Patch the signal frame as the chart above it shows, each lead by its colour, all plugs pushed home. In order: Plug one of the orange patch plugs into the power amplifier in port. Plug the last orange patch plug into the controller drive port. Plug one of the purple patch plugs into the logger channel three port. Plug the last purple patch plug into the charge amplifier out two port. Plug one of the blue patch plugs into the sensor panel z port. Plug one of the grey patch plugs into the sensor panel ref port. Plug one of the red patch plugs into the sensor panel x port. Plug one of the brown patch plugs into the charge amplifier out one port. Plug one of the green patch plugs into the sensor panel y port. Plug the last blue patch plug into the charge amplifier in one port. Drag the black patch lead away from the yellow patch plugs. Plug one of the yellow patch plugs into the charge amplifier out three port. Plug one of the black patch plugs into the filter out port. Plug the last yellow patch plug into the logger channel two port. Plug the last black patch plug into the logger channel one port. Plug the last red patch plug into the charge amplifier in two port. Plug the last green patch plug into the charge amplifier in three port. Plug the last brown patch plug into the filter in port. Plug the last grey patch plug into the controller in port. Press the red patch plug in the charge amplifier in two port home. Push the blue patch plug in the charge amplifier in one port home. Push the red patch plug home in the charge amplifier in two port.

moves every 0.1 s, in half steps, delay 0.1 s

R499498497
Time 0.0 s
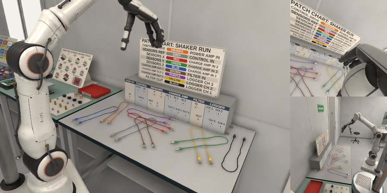C524 R497546491500600500581499558136t521485675i530648677m506649678r482650673l460647646e420543402

R499494497
R501484498e500484500
R501468498e498466499
R499454497e500456500
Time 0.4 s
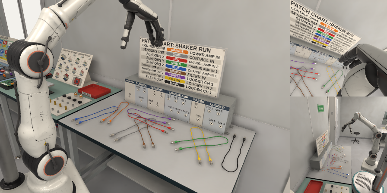C524 R497542491500600500581500558136t521485675i530648677m506649678r482650673l460647646e420539402

R499446497e504458504
R501448498e504458504
R501454498e503460504
R501458498e500460500
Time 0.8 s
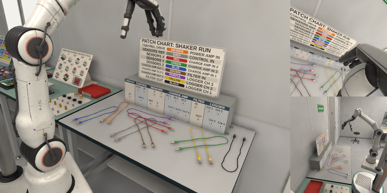C524 R497532490500600500581499558136t521485675i530648677m506649678r482650673l460647646e421532403

R499460497e498460499
R499460497e499460497
R499460497e498460499
R501462498e499460497
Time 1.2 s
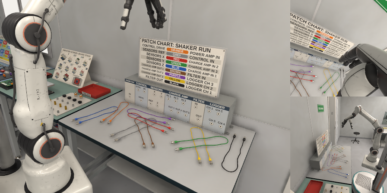C524 R497522490500600500581500558136t521485675i530648677m506649678r482650673l460647646e421521403

R501472498e493460492
R499486497e493474492
R499496497
hold
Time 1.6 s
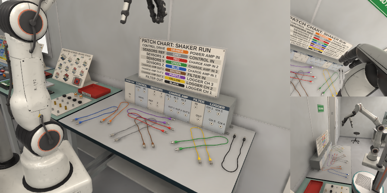C524 R497519490500600500581500558136t521485675i530648677m506649678r482650673l460647646e420516402

hold
hold
Rm500499500
Ri498500500m500483501r500491501l500499501
Ri495500500m501438481r500454496l502475509
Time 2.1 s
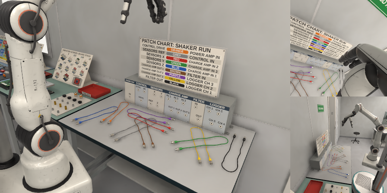C524 R497519491500600500581500558136t521485675i530648677m506645678r482648673l460647646e420516402

Ri493500499m502419447r502414462l507431500
Ri494500499m503437436r503423433l510412463
Rm502474453r503459429l507439435
Rr501491459l503479442
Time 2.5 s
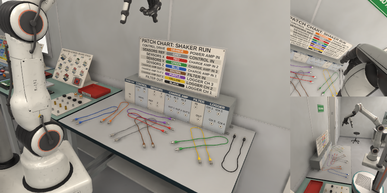C524 R497519490500600500581500558100t521484675i522648676m508562616r485558610l469555614e420516402

Rm500499491r501499486l500500472
Rm500500494r500500497l501500496
Rr500500498l501500497
hold
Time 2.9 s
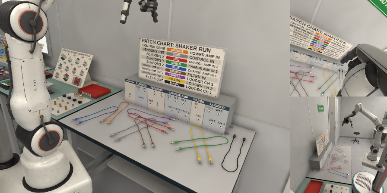C524 R497519491500600500581500558099t521484675i522648676m508562607r486557596l470555588e420516402

B501502500
B504510500
B509523500
B514535500
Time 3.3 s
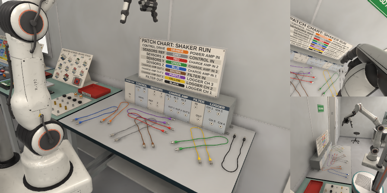C524 R496519494500600501581499558099t521484675i522648676m509561606r486557594l470555585e419516407

B518545500
B521552501
B522555501
B522555500
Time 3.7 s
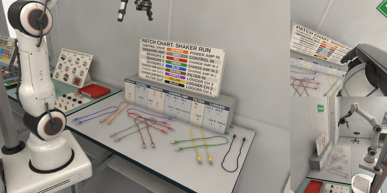C524 R491519518500600501581499558099t521484675i522648676m509561606r486557594l470555585e414516429

B521552500
B518545501
B513534501
B508521500
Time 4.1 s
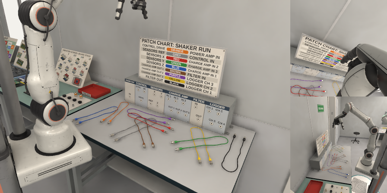C524 R485519540500600500581500559099t521484675i522648676m509562606r486557594l470555585e409516450

B504509500
hold
hold
hold
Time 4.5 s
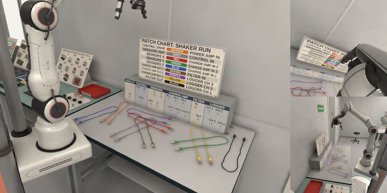C524 R485519541500600500581500558099t521484675i522648676m509561606r486557594l470555585e408516452

hold
hold
hold
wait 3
R497516501496494503500t500501500i500495501
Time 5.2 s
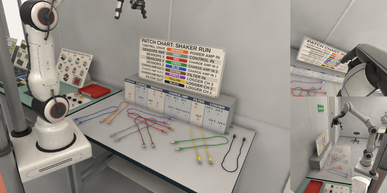C524 R485519541500600500581500558099t521484675i522648676m509561606r486557594l470555585e408516452

R495534506494488508500t500506501i500486502
R495546511492484512500t500512501i500482502
R495552511491480513500t500515501i500484501
R492560512490478515500t500513500i500487500
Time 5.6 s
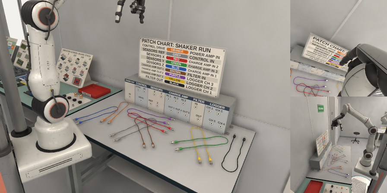C524 R483527543494600495575508566082t522493676i522632678m509562606r486557594l470555585e410516454

R492564512489476517500t500512500i500488500
R492566512491474518500t500513500i500488500
R492566512494474517500t500513500i500488494
R491566509494474517500t500512500i500488488
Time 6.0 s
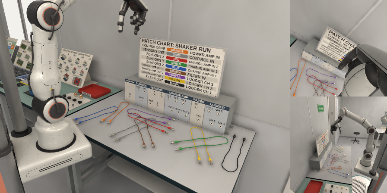C524 R481541546484598485559522578058t522510677i522616678m509562606r486557594l470555585e413516457

R490566506495474515500t500509497i501488480
R492568507495474515500t500509491i502489484
R492566507496474516500t501511483i502490491
R492568507499472515500i501490498
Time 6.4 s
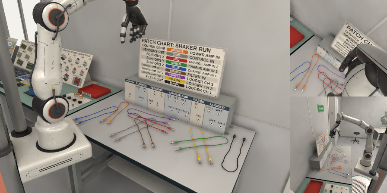C524 R479554547477595477542530586038t522522673i523601659m509562606r486557594l470555585e416517460

R491566505500474513500t500505489i501489500
R491564505500474513500t501508493i501495500
R491566505500474513500t502510496i501495500
R490568502500474513500t501510498
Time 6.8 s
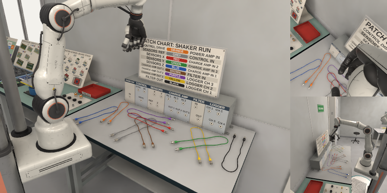C524 R477571549472591470516535592020t523534656i525590657m509561606r486557594l470555585e422518465

R491566500503474513500t501507499
R491566500504476511500t500503500
R491566500504476511500t501502500
R489566499505476512500t500503500
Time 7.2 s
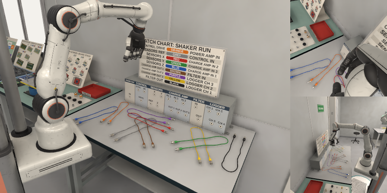C524 R474586549471589465494535594011t524542655i525588657m509561606r486557594l470555585e426520469

R490568497506476510500t500501500
R490566497506478510500t500502499i500496499m500501499r500501499l500500499
R488564496506478510500t500502500i500499500m500501500r500501500
R489566495509476509500t500503499i500497499m500500499r500500499
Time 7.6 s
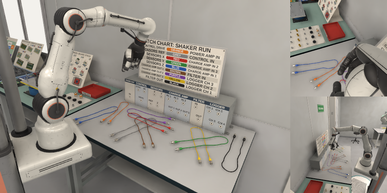C524 R472602549470588463474530592008t524545654i525586657m509562605r486557594l470556585e431522473

R489566495510478507500t500502500i500501500m500500501r500500501
R489566495508480506500
R487566494508480506500
R487564494511478505500
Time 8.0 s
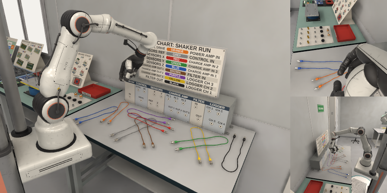C524 R470615548471588463459523588006t524547654i525586657m509562605r486557594l470555584e434524476

R487564491511478505500
R487564491511480505500
R487566491511482505500
R487566489512480504500
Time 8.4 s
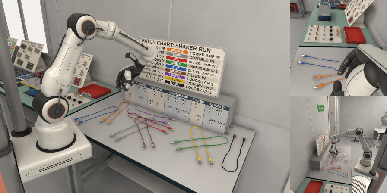C524 R467632547474590465443514581006t524547654i525587657m509562606r486557594l470555584e440528481

R487566489512480504500
R486562488512482504500
R486564488513482502500
R486564488515480501500
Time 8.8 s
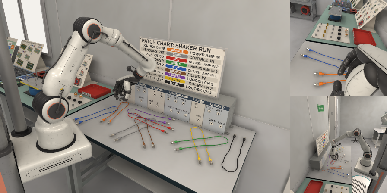C524 R465647545476592469431506572006t524547654i525587657m509562606r486557594l470555584e444532485

R486564488515480501500
R487560487513482502500
R486552488513484502500
R489546490512486499500
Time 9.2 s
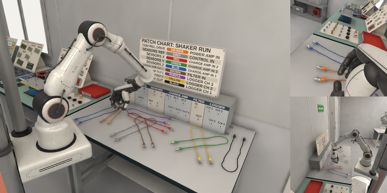C524 R462661544479594475421498561006t524547654i525587657m509562606r486557594l470555584e448536489

R491538491509490500500
R495520493504494500500
R497506496503498499500
hold
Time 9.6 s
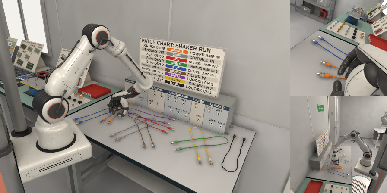C524 R460668543480596479417495555006t524547654i525587657m509562606r486557594l470555584e449538490

hold
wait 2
R500496496
hold
hold
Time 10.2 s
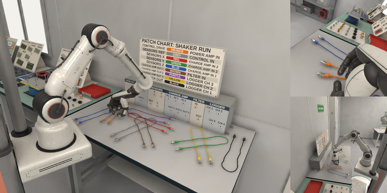C524 R461667543481596479417495556006t524547654i525587657m509562606r486557594l470555584e449538490

hold
R468512484
R443528472
R451538473
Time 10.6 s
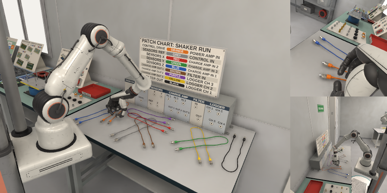C524 R454671540481596479417496556006t524547654i525587657m509562606r486557594l470555584e447536489

R478536487
R492524494
hold
hold
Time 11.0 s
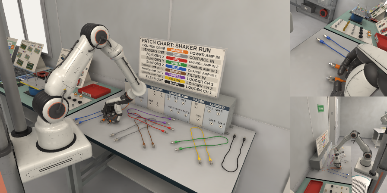C524 R451676538481596479417496556006t524547654i525587657m509562606r486557594l470555584e448538491

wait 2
R498502499
hold
R501504498
R501502498
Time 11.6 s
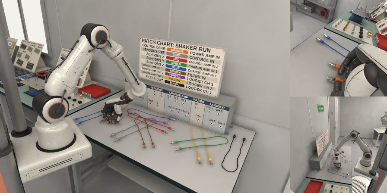C524 R451676538481596479417496556006t524547654i525587657m509562606r486557594l470555584e448538491

R499502497
R498502499
R498504499
R499504497
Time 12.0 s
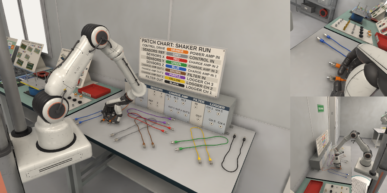C524 R451677538481596479417496556006t524547654i525587657m509562606r486557594l470555584e449539491

R499498497
Rt500499501
hold
hold
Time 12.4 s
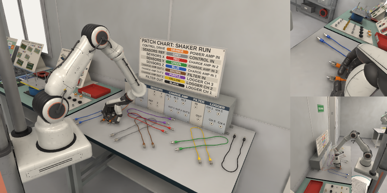C524 R451677538481596479417495556006t525547654i525587656m509562606r486557594l470555584e448538491

hold
hold
R499502497
R499504497
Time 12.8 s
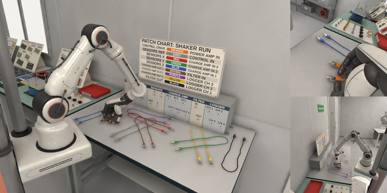C524 R451677538481596479417496556006t525547655i525587656m509562606r486557594l470555584e448538491

R499504497t499499500
hold
hold
Rt499499501
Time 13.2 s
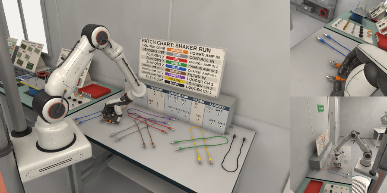C524 R451678538481596479417496556006t525547654i525587656m509562606r486557594l470555584e449539491

Rt500500501i500499500r500500499
R499500497t500504499i500496498m500500497r500500497l501500498
Rt500508497i501492496m500499495r500500496l501501496
R499500497t501514495i502487494r500500496
R501498498t501514494i502487494m500500495r500500496l501501496
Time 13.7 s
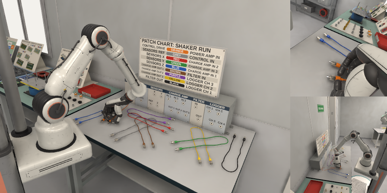C524 R451678538481596479417496556001t525550653i526583655m509561603r486557592l470556582e449539491

Rt501513495i502488495m500500495r500500496l501501497
R499496497t501513494i502487494r500501496l501501497
R499492497t501514494i503486494m500500496r500501496l500501497
R499488497m500500496r500501496l500501497
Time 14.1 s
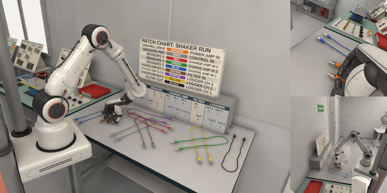C524 R452677538481596479417496556000t526553653i526581655m509561596r486557586l470557578e448538491

R499482497t501515493i503485493m500500496r500501496l500501497
R498480504496508498500t501516492m500501496r500501496l500501497
R500480513485518495500
R500480522476526495500i502485492m500502498r499502498l500501498
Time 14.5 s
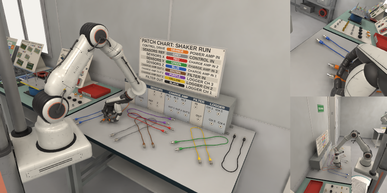C524 R452674539481595477420498559000t526553654i527580656m509562591r486558581l469559574e446536490

R499478529470534492500
R500476531470540489500
R500472536472542488500m500501499r500502499
R500470536475542488500
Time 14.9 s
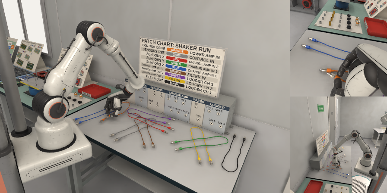C524 R452669545478590462439518577000t526553654i526580656m509563590r486560580l469560572e442534491

R501470534477544488500
R503470535478548489500
R505470536480548490500
R502472537481550493500
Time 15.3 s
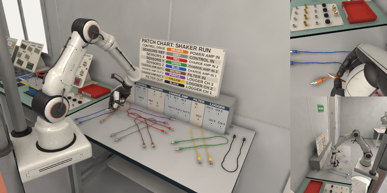C524 R452663552471584455465535587000t526553654i526580656m509564589r486561579l469560572e438532490

R503474535483550494500
R503476535483552494500
R503480535483552494500
R502484537485552495500
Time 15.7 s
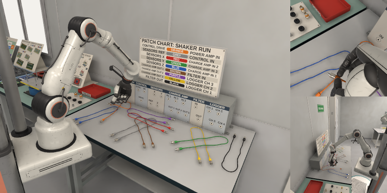C524 R452657562455579457506550586000t526553654i526580656m509564589r486561579l469560572e435531490

R504486538487552494500
R503488535487552494500
R506488534487552494500
R506490532487550494500
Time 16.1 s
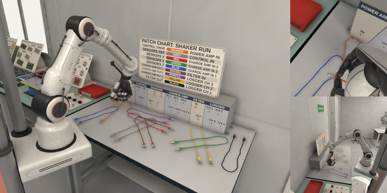C524 R452655571443576469540558571000t526553654i526580656m509564589r486561579l469560572e432530491

R506492534490550493500
R505496531490550493500
R505496529491548491500
R506498528492546489500
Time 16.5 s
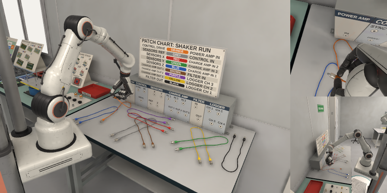C524 R453654578438577484563561549000t526553654i526580656m509564589r486561579l469560572e431530492

R507500526492544489500
R507502521491544487500
R506504519492544485500
R506506519493542483500
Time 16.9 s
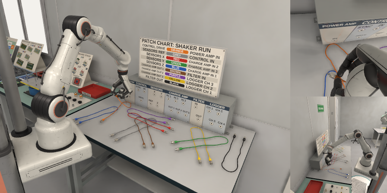C524 R455654586442582502581557516000t526553654i526580656m509564589r486561579l469560572e427530494

R507510517493542483500
R507510512494540481500
R508512511495540479500
R507514508496540476500
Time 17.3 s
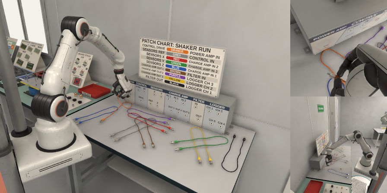C524 R458657591456589515588546486000t526553654i526580656m509564589r486561579l469560572e424532498

R508516506496538471500
R509520504495536469500
R510522503497534465500
R510522503502532461500
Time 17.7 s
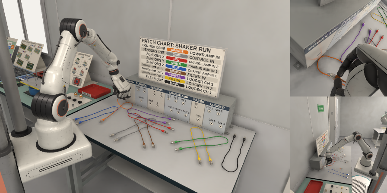C524 R461661593480596522588527460000t526553654i526580656m509564589r486561579l469560572e420536504

R511522501504528455500
R511522501506524456500
R509520500509520460500
R505512498508512470500t500516492i503485491
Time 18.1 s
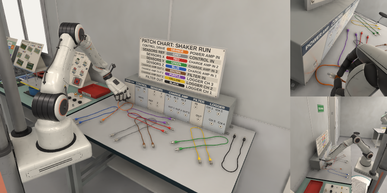C524 R465666594511596526583505445000t526553654i526580656m509564589r486561579l469560572e416540510

R502506496
hold
hold
hold
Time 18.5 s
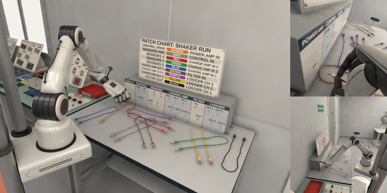C524 R467667594524593528580497441000t525553654i526580656m509564589r486561579l469560572e413543514

hold
R513496520493500505500
R524494541488498510500
R523496538491498509500
R515498523
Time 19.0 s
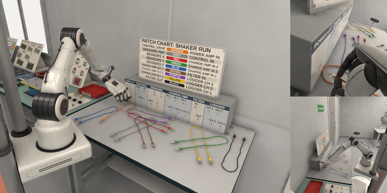C524 R470667600520595523581497441000t525553654i526580656m509564589r486561579l469560572e416548518

R510496512
R507496508
R504496504
R503496504
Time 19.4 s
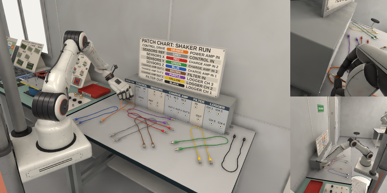C524 R471667603519596522581497441000t525553654i526580656m509564589r486561579l469560572e417550519

hold
hold
hold
R504496502t501519490i504481489
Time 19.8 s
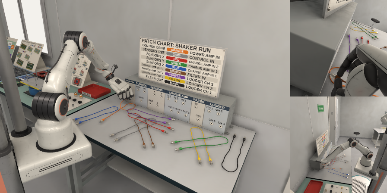C524 R472667603519596522581497441000t525553654i526580656m509564589r486561579l469560572e417550519

R507496504t501520489i504480488
R508496506t502520489
R507496508
R506494510
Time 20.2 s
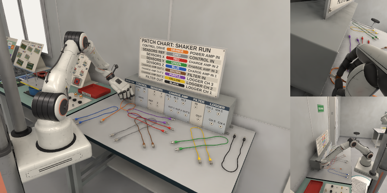C524 R472667604519596522581497441000t523554654i527580656m509564589r486561579l469560572e417551519

R508494511
R508494511
R507496512
R507496512
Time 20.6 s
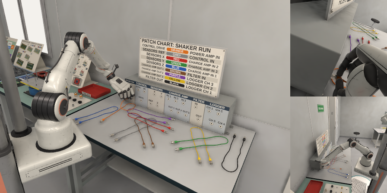C524 R473667605519596522581497441000t521554654i527580656m509564589r486561579l469560572e418551520

R506496510
R505496507t507520489
hold
hold
R502498501t504510495i501489494
